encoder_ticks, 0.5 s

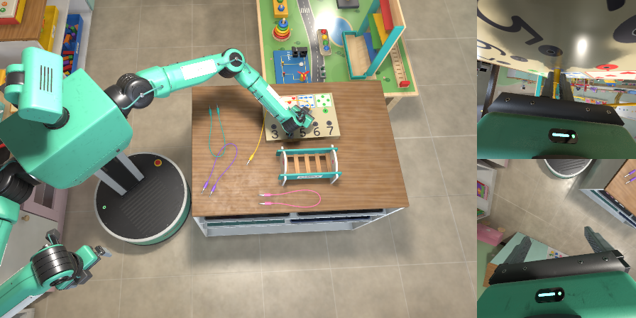R joints 98 45 -64 116 -70 115 -103, 458 -202 486, 0 0 -100, 0 100 0, 110. L joints 35 72 -63 65 29 -70 112, 452 869 62, -9 79 -60, -99 -11 1, 12. Torso joints 704. Base. Camera 770 72 1491, -24 25 -94, 69 72 1
3158,2566,1323,3372,1255,3360,873,110,2445,2871,1332,2791,2375,1255,3328,12,704,0,0,2048

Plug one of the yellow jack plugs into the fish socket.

3157,2566,1323,3373,1254,3359,873,110,2446,2871,1333,2792,2376,1252,3326,28,704,0,0,2048
